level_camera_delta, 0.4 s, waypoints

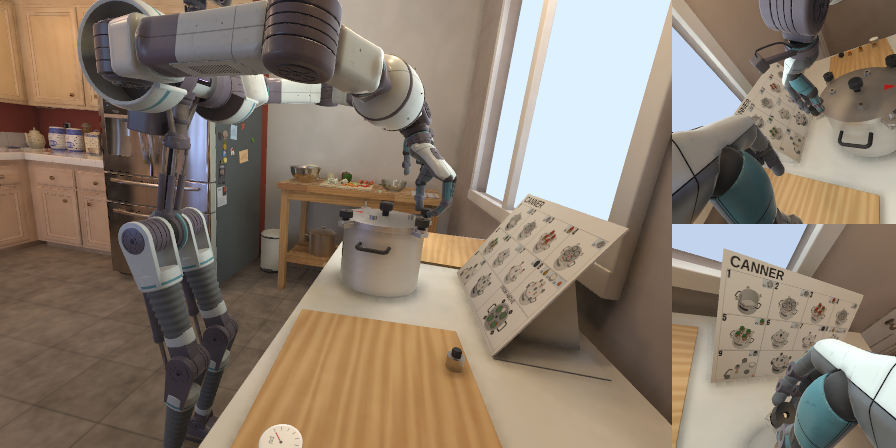R 263 145 870, -11 98 14, 63 18 -75, 19, tips 13 39 152, 35 77 154, 8 81 154. L 276 64 1117, -1 100 0, -45 0 89, 37, tips 21 -19 154, 21 -97 155, 9 -55 93. Base. Camera 1213, 2 24 97, 100 -8 0

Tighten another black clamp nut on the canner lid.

R499501498498505501485t519532488i495486494m499482493 L500500499500500500499t500500500i500500500m500500500 B500500500
